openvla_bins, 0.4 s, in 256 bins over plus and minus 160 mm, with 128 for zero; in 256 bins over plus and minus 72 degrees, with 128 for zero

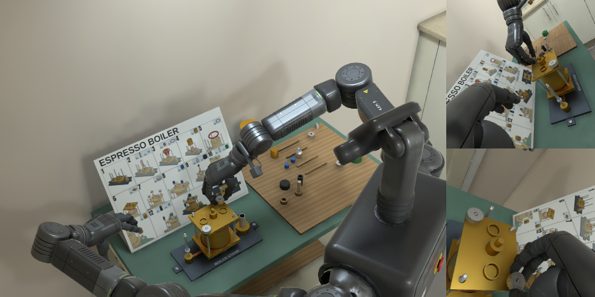R -8 142 1546, 3 75 66, -99 12 -10, 14, tips 12 33 124, 25 63 125, 6 61 125, -9 40 63, -21 39 57. L -256 246 1364, 24 57 79, -60 73 -34, 96, tips 15 12 123, 21 -106 124, 4 -106 125, -13 -107 122, -28 -104 102. Base. Camera 1281, -6 -75 -66

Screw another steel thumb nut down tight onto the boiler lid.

128 127 128 129 136 136 0 129 124 131 128 130 129 128 130 129 128 128 124 128 128 126 128 128 128 128 128 128 255 128 128 128 128 128 128 128 128 128 128 128 128 128 128 128 128 128 128
